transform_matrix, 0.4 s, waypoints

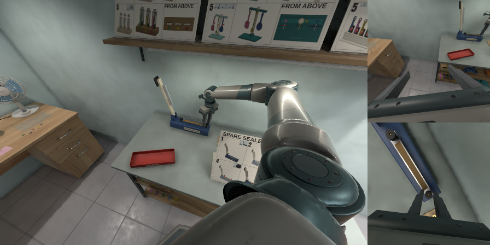R 559 -578 97, 0 0 -100, -9 -100 0, 32. L 535 384 343, 57 -52 -64, -62 -78 9, 128. Base. Head -36 43. Camera 122 -49 733, 59 -43 -68, -59 -81 0
right matrix: 0.996 -0.089 -0.005 0.559 -0.089 -0.996 0.002 -0.578 -0.005 -0.001 -1.000 0.097; gripper: 0.032
left matrix: 0.543 -0.615 0.571 0.535 -0.341 -0.783 -0.520 0.384 0.767 0.088 -0.635 0.343; gripper: 0.128
base: 0.000 0.000 0.000
head: -0.629 0.751

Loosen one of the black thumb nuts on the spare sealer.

right matrix: 0.825 -0.565 -0.004 0.558 -0.565 -0.825 0.004 -0.579 -0.006 -0.001 -1.000 0.097
left matrix: 0.542 -0.616 0.572 0.535 -0.341 -0.783 -0.520 0.385 0.768 0.087 -0.635 0.343
